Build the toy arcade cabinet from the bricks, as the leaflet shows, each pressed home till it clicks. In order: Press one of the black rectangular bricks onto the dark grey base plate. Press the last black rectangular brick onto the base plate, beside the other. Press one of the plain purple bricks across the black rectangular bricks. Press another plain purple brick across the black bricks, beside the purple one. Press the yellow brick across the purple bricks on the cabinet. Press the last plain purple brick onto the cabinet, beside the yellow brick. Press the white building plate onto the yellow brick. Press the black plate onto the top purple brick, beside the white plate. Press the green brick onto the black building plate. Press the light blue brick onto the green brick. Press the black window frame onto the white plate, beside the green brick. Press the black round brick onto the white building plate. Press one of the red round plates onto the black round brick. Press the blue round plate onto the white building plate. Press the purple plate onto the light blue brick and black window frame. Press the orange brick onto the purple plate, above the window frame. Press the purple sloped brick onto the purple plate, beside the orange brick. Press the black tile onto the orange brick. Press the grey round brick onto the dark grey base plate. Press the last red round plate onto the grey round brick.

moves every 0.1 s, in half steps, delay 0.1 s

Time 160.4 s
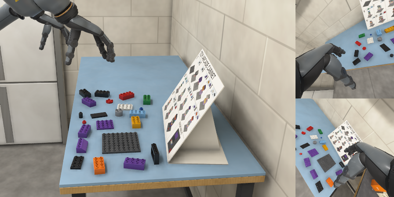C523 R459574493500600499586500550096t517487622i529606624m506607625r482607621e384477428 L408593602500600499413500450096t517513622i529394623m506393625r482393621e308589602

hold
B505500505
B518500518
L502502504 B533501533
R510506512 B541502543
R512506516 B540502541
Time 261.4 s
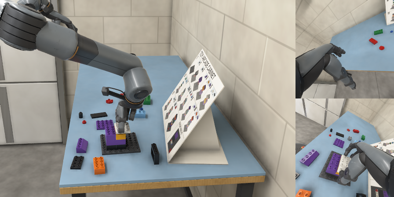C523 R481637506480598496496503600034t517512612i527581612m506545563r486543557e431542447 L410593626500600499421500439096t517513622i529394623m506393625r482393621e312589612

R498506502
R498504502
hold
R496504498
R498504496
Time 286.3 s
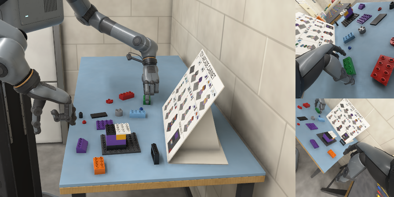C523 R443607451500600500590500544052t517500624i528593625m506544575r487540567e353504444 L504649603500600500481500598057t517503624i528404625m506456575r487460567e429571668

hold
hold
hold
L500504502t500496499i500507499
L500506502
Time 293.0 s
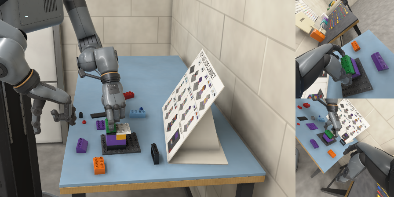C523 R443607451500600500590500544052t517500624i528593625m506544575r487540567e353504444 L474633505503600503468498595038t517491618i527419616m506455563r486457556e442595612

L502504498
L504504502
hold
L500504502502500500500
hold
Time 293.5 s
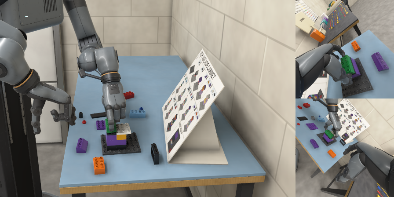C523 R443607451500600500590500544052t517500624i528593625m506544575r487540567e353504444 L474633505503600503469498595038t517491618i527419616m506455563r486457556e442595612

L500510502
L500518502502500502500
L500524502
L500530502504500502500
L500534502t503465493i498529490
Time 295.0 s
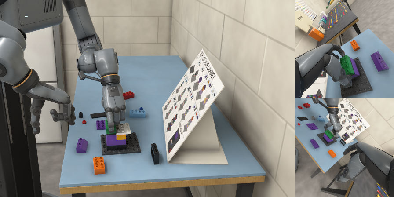C523 R443607451500600500590500544052t517500624i528593625m506544575r487540567e353505444 L474634504502600505468496595040t515494617i527420614m506455563r486457556e442595611

Lt500502502i500500503
Lt500501503i500499504
L500496502t500502504i500499505
L500472500t501506505i501490509m500501504r500501504
L502444502498500500500t501505503i501489507m500500506r500503506
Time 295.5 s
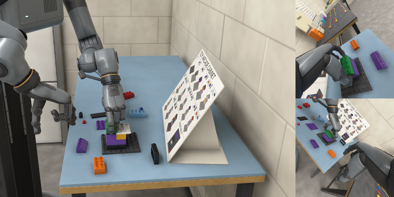C523 R443607451500600500590500544052t517500624i528593625m506544575r487540567e353505444 L474632505502600505469495595048t515499622i527415622m506455564r486457557e443595611

L506430516t502502501i501493503m500500506r500503507
L511436534498502502500m500500506r500501505
L520474561m500501505r500500504
L528516585500504502500m500501504
L533538597500504502500r500500502
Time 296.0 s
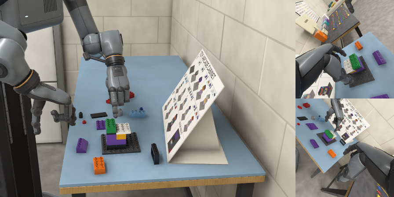C523 R443607451500600500590500544052t517500624i528593625m506544575r487540567e353505444 L478622518501600504471497596052t517501623i528408625m506456574r487460566e443594622

L533540597498504500500
L531540595
L531540593500502502500
L531538593500504502500
R498500500 L531534591498504500500
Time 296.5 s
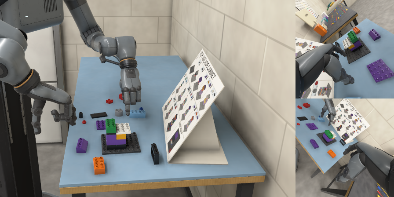C523 R443607451500600500590500544052t517500624i528593625m506544575r487540567e353505444 L487633544500600502474498596052t517501623i528408625m506457574r487460567e439588644

L528530585
R500500500 L526522575
L522514563500500502500
L517510550498502502500
L513506534
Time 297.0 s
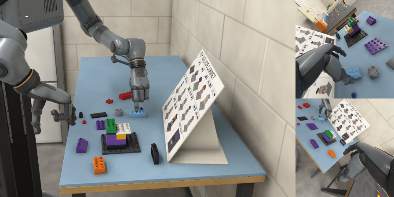C523 R443607451500600500590500544052t517500624i528593625m506544575r487540567e353505444 L494639563500600500475500597052t517501623i528408625m506457575r487460567e437580658

L509502524
hold
L500500502
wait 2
L500500500
hold
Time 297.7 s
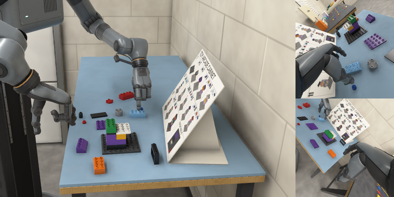C523 R443607451500600500590500544052t517500624i528593625m506544575r487540567e353505444 L495639566500600500475500597052t517501623i528408625m506457575r487460567e437578660

hold
L500514500t500495498i500504497
L500528498500502500500t500490493i499510490
L500536498t500487486i499512486
L500538500t500486495i499508500m500500499r500500499
L500536500t500501499i500499499m500500501r500500501
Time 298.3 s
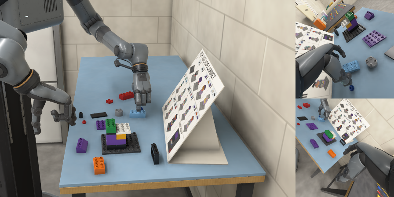C523 R443607451500600500590500544052t517500624i528593625m506544575r487540567e353505444 L495647566500600500476500597031t517486613i527420615m506457574r487460566e437580658

L500530500t500500495i500501495r500500501
L500524500t500493498i499509495m500500499r500500499
L498520500t500502499i500499498m500499500r500500499
L500512500t500501500i500500499
L500508500t501492497i500508496m500500498r500500499
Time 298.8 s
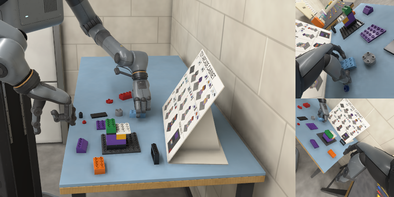C523 R443607451500600500590500544052t517500624i528593625m506544575r487540567e353505444 L495653566500600500476500597030t517486613i527422612m506456575r487460566e436581656

L500504500t500501497i500499498m500501500r500500501
Lt500498499i500502499m500501500r500499500
Lt500506498i501493500m500500501r500500501
Lt500503499
Lt500501498i500505499
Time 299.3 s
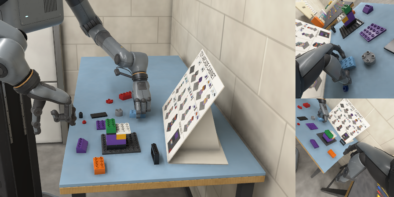C523 R443607451500600500590500544052t517500624i528593625m506544575r487540567e353505444 L495653566500600500476500597029t517485609i527422610m506456574r487460566e436582656

Lt500497499i500504499
Lt500496499
Lt500496499i500505499
Lt500496500
Lt500496500i500505500
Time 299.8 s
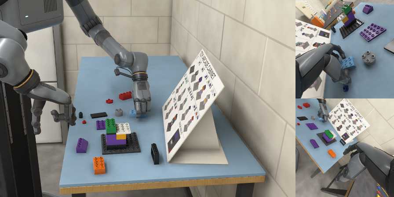C523 R443607451500600500590500544052t517500624i528593625m506544575r487540567e353505444 L495653566500600500476500597021t518481608i526430609m506456574r487460567e436582656

Li500505500
Lt500497499i500505500
Lt500500499i500501500
Lt501493498i500507497m500500499r500500499
Lt502483495i499515492m500500497r500500497
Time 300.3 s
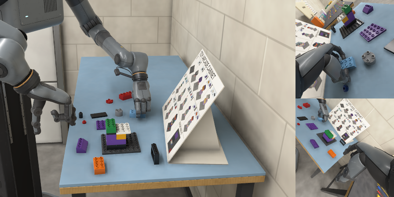C523 R443607451500600500590500544052t517500624i528593625m506544575r487540567e353505444 L495653566500600500476500597016t517478607i526434609m506456574r487460566e436582656

Lt502477491i498520487
Lm500500497r500500497
Lt503476490i498523487m500500497r500500497
Lm500500497r500500497
Li498523486m500500497r500500497
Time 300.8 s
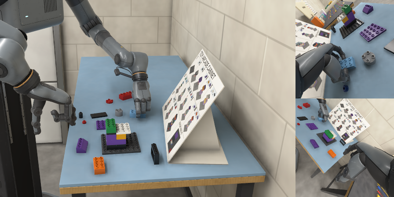C523 R443607451500600500590500544052t517500624i528593625m506544575r487540567e353505444 L495653566500600500476500597014t516476608i526434609m506456569r487460561e436582656

Lm500500497r500500497
L500496500
L498476498500506500500m500500497r500499498
L496452490500514500500e516486508
L489440464500532500500e542486497
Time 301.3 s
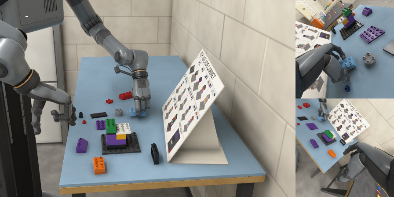C523 R443607451500600500590500545052t517500624i528593625m506544575r487540567e353505444 L494648565500600500481500598014t516476608i526434609m506456565r487459558e438580657

L478442435500550500500i498523486m500499498r500499499e567488478
L472448419500556502500e577496460
L469454411500554502500
L467462407500552502500
L465466405500552502500
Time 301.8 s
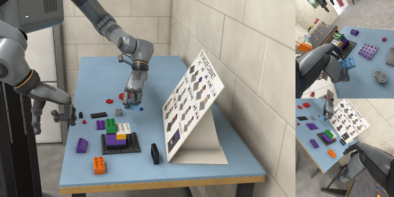C523 R443607451500600500590500544052t517500624i528593625m506544575r487540567e353505444 L487634543500600500529500596014t515475608i526434609m506455563r487458557e457579645

L465468407500552502500
L467470405500550502500
L467476405500550502500
R500500500 L467480407500550500500
L472486419500546500500
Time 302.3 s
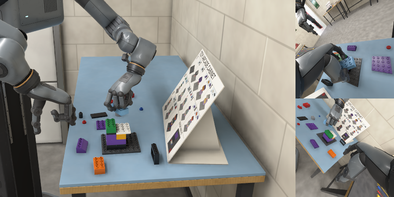C523 R443607451500600500590500544052t517500624i528593625m506544575r487540567e353504444 L477627517500600501571500570014t515475608i526434609m506455563r487458557e472577617

L476490431500542500500
L481496449500536500500t506477489i498523485r500499499
L487500464500528500500
L491506478500520500500
L496506488500512500500
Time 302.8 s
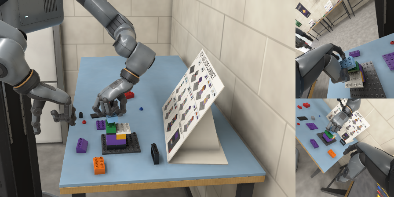C523 R443607451500600500590500544052t517500624i528593625m506544575r487540567e353504444 L472627504500600502590500544014t516475608i526434609m506455563r486457556e475573597

hold
hold
L500500500498500500500
hold
hold
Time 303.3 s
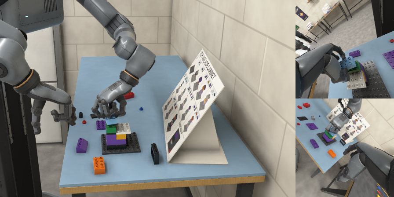C523 R443607451500600500590500544052t517500624i528593625m506544575r487540567e353504444 L472627504500600501591500542014t516475608i526434609m506455563r486457556e475572596

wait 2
L500500502500506502500
L500502504500512502500
L500502504500512502500
L500504506500512502500
L500508504
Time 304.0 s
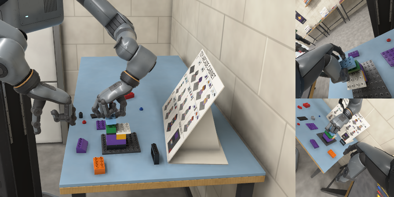C523 R443607451500600500590500544052t517500624i528593625m506544575r487540567e353504444 L472628504498600501594501535014t516475608i526434609m506455563r486457556e475572594

L500510502
L500510502
L500510502
hold
hold
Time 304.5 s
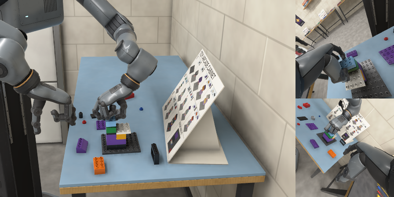C523 R443607451500600500590500544052t517500624i528593625m506544575r487540567e353504444 L472630505498600501594502533014t516475608i526434609m506455563r486457556e475572594

Lt507477489
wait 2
L500504502500500500500
L500504504
hold
L498504500500500500500
L500504498
hold
L504504500
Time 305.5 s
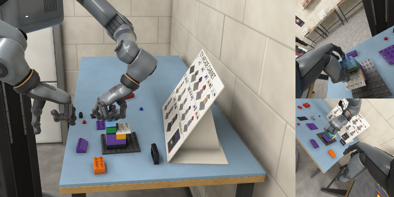C523 R443607451500600500590500544052t517500624i528593625m506544575r487540567e353504444 L472630505498600500595502532014t517475608i526434609m506455563r486457556e474572593

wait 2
L500504502
L500510502
L500516502
L500522502502500498500
L500526502
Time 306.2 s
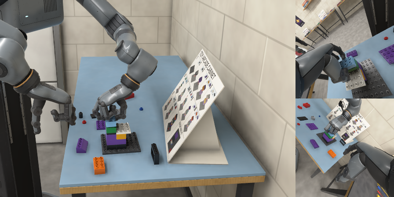C523 R443607451500600500590500545052t517500624i528593625m506544575r487540567e353504444 L472630505498600500595501533014t517475608i526434609m506455563r486457556e474572593

L500528502502500498500
L500530502t503477490i498523487
hold
hold
R502502496
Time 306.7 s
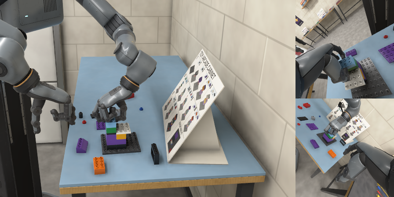C523 R443607451500600500590500545052t517500624i528593625m506544575r487540567e353505444 L472632505500600500595500533014t516475607i526433608m506455563r486457556e474572593

hold
hold
hold
L498512502t502488497i499513495
L498502502t501500500i500501500
L500500500t500501500i500499500
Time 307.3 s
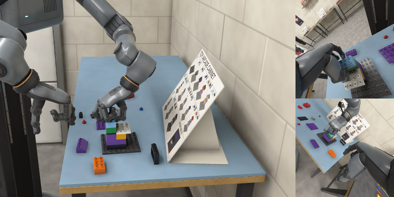C523 R443607451500600500590500544052t517500624i528593625m506544575r487540567e353504444 L472632505500600501594500533015t516475607i526434609m506455563r486457556e474572593

L500502502t500502500i500498500
R500498502 Lt499503500i500498500
L500496502t500503500i500498500
L502470500500496500500t501509501i501491500m500501504r500501504
L506444498500488500500t501513509i501486507m500500506r500503506
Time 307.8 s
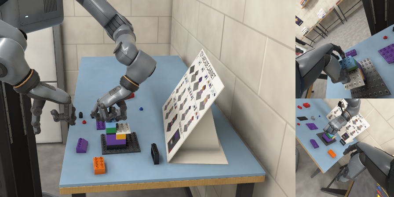C523 R443607451500600500590500544052t517500624i528593625m506544575r487540567e353504444 L472629505500600501594500534022t516481607i526428609m506456564r486457557e475572594

L518436491500468500500t500515514i501483514m500499507r500502507
L534444485500446500500t500517514i501484514m500500506r500501506
L548466483500438500500i501488508m500501505r500500504
L553484480500436500500t501506502m500501504r500500503
L559500476500436498500t500502500
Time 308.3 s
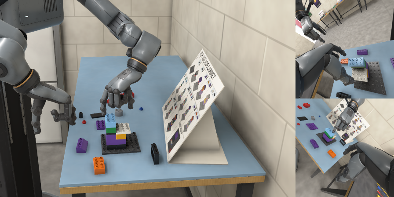C523 R443607451500600500590500544052t517500624i528593625m506544575r487540567e353504444 L482617501499600502568499573055t516502624i528405625m506456574r487460566e476572600

L561510474498438498500t500502500
L559518474498438498500
L559524474498436498500
L559530476498436498500
L559536478500440498500
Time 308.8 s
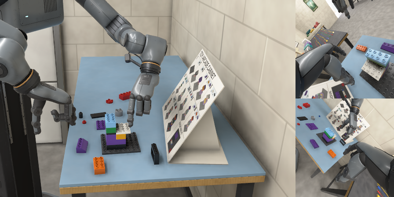C523 R443607451500600500590500544052t517500624i528593625m506544575r487540567e353504444 L499622494499600501514499599057t516504624i528404625m506456575r487460567e473575600

L551540479500444498500
L541540481498450496500
L530538487498460496500
L520534491500468498500e488506486
L512528494500478498500e496498492
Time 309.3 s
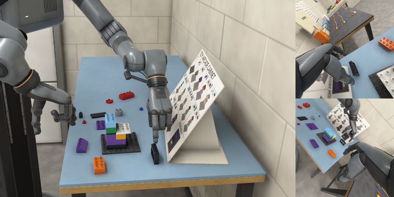C523 R443607451500600500590500544052t517500624i528593625m506544575r487540567e353504444 L510632489499600500471499596057t516504624i528404625m506456575r487460567e468578594

L508520498500486498500e500498496
L502514500500492498500e498500500
Le500502500
hold
hold
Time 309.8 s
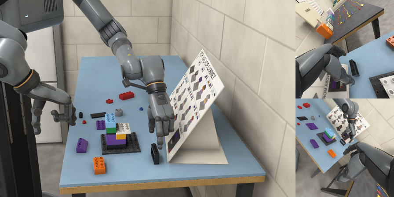C523 R443607451500600500590500544052t517500624i528593625m506544575r487540567e353505444 L511635489500600500465500594057t516504624i528404625m506456575r487460567e468578594

hold
hold
L500516498
L498530496
L498536496
L498536496
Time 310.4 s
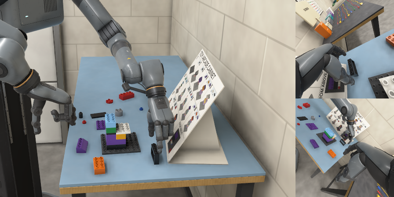C523 R443607451500600500590500544052t517500624i528593625m506544575r487540567e353504444 L511640488500600500465500594057t516504624i528404625m506456575r487460567e467579592

L498532498
L498526500
L500518500
L502510500
L500504500
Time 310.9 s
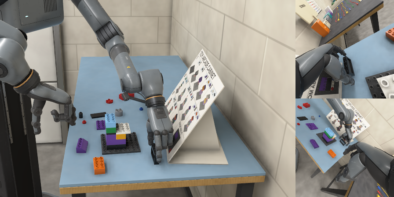C523 R443607451500600500590500544052t517500624i528593625m506544575r487540567e353504444 L511646488500600500465500594057t516504624i528404625m506456575r487460567e465579590

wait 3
Lt501496500i500504500
hold
Li499504500
Lt500497499i500504498
Lt500496499i500504497
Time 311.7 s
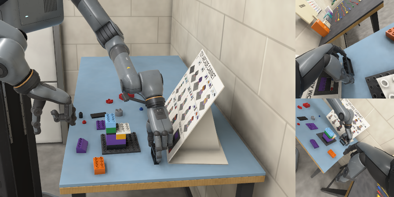C523 R443607451500600500590500544052t517500624i528593625m506544575r487540567e353505444 L510647488500600500465500594050t517499624i528410625m506456575r487460567e465579590

Lt500495496i500505493
Lt500495493i500505493
Lt500496493i500504493
Lt500496494i500503495
Lt500488502i499511500m500500499r500500499
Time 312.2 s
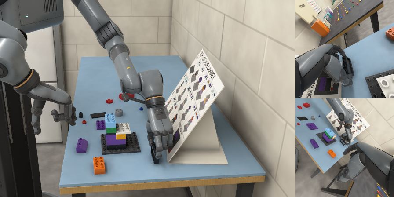C523 R443607451500600500590500544052t517500624i528593625m506544575r487540567e353505444 L510647488500600500465500594040t517493616i527416616m506456575r487460567e465579590

Lt501476501i498523498m500500497r500500497
Lt502465496i497532493
Lt504464493m500500497r500500497
Lt506465491i498531489m500500497r500500497
Lm500500497r500500497
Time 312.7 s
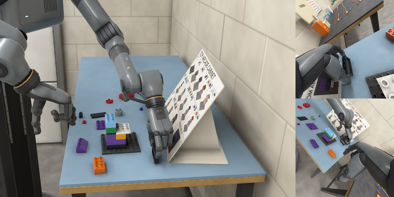C523 R443607451500600500590500544052t517500624i528593625m506544575r487540567e353505444 L510647488500600500465500594037t514490619i527418617m506456571r487460563e465579590

Lm500500497r500500497
hold
L498488502m500500497r500499497
L494466504
L480444513t507466491m500500497r500499498
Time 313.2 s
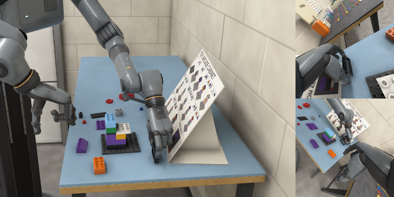C523 R443607451500600500590500544052t517500624i528593625m506544575r487540567e353505444 L510645488500600500465500594037t514490618i527418617m506456566r487459558e466579592

L463432523500498500500
L449428533
L441432538500498502500t507465491m500499499r500499499
L437440538502498502500
L437446538502498500500
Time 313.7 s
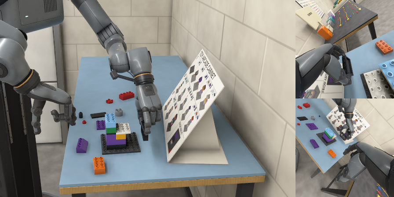C523 R443607451500600500590500544052t517500624i528593625m506544575r487540567e353505444 L498626496500600499463501593037t515490618i527418617m506455564r486458557e463584606

L439454536
L445464534502498502500
L453476529
L459484523500498502500
L470494517
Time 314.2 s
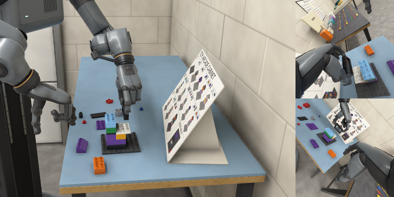C523 R443607451500600500590500544052t517500624i528593625m506544575r487540567e353505444 L483616505500600500461500592037t516490618i527418617m506455564r486457556e458588615

L482504510
L490506506502500500500
L494504502
L498502500
Lt507465491i497531488
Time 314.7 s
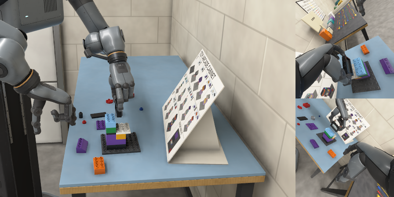C523 R443607451500600500590500544052t517500624i528593625m506544575r487540567e353505444 L480616507500600500461500592037t516490618i527418617m506455564r486457556e457589616

hold
hold
hold
hold
L500510500500502500500
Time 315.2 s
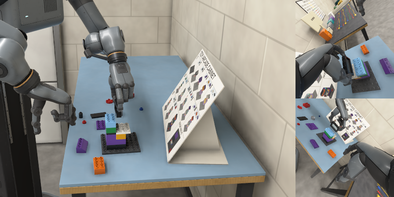C523 R443607451500600500590500544052t517500624i528593625m506544575r487540567e353505444 L480616507500600500461500592037t517491618i527418617m506455564r486457556e457588616

L502522498500504500500
L502532498
L500536500
L500534500
L500528500498500500500
